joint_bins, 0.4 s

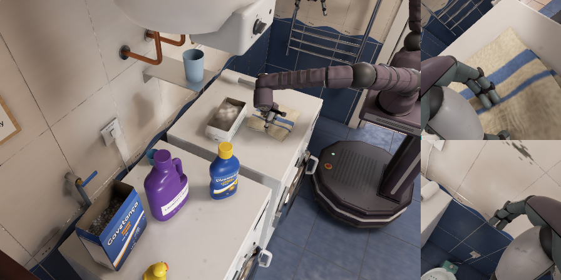R joints -31 20 19 92 -52 65 63, 562 51 1223, 0 0 -100, 100 0 0, 114, tips 15 -25 137, 23 109 141, 6 109 141, -9 32 70, -22 32 63. L joints 54 47 38 64 -11 83 -111, 536 516 870, 1 0 -100, -1 100 0, 39, tips 15 -15 139, 24 -70 140, 6 -70 139, -9 -33 67, -22 -33 60. Torso joints 506. Camera 244 1578 1899, 34 -59 -73, -87 -50 0

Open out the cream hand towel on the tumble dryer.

128 128 128 128 128 128 128 255 128 128 128 128 128 128 128 128 128 128 128 128 128 128 128 128 127 128 131 129 126 129 0 128 114 125 127 139 127 128 138 127 128 127 124 128 127 124 128
